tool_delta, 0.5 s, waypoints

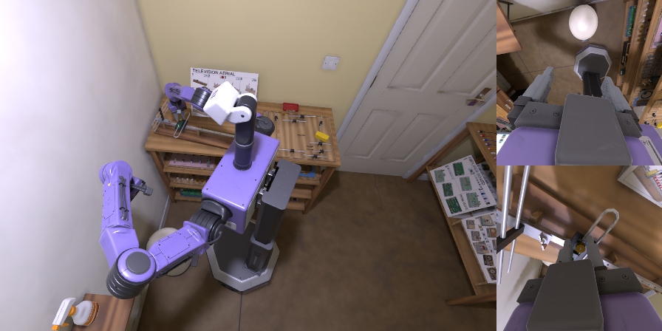R -350 1132 1089, 0 100 0, 87 0 50, 29. L -380 911 421, 0 100 0, 41 0 91, 94. Base. Camera 1233, 5 83 55, 100 -6 0

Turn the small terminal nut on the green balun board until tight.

R500500500500500497471 L500500500 B500500500
